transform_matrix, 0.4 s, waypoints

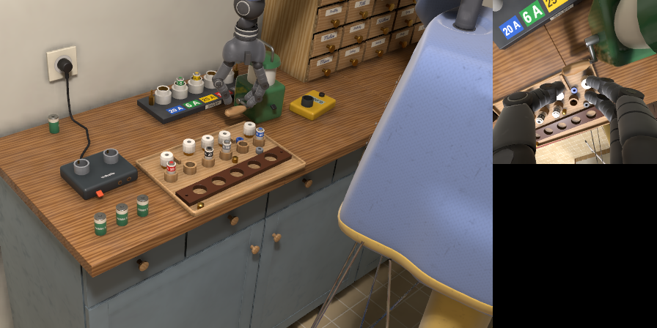R 585 -72 978, 1 0 -100, -70 -71 0, 37, tips 0 -31 176, 15 29 178, -15 29 178. Camera -201 1221 1817, 41 -71 -57, -83 -55 9
matrix: 0.710 -0.704 0.011 0.585 -0.704 -0.710 -0.004 -0.072 0.010 -0.005 -1.000 0.978; gripper: 0.037; thumb: 0.000 -0.031 0.176; index: 0.015 0.029 0.178; middle: -0.015 0.029 0.178

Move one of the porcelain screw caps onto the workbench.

matrix: 0.833 -0.553 0.003 0.550 -0.553 -0.833 0.004 -0.083 0.000 -0.005 -1.000 0.935; thumb: 0.000 -0.031 0.177; middle: -0.015 0.030 0.178
